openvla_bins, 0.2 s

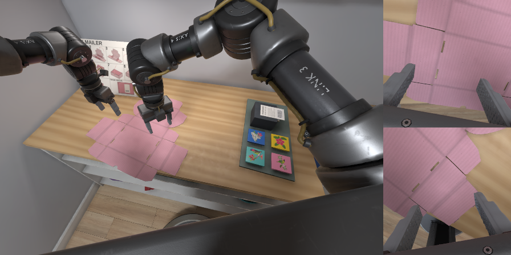R -127 -7 603, -2 61 80, 84 -42 34, 73. L -364 -78 667, 7 62 78, 91 28 -30, 86. Head -10 53. Camera 642, 0 -60 -80

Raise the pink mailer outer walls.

121 146 160 128 175 198 158 125 144 161 128 128 128 169 128 128
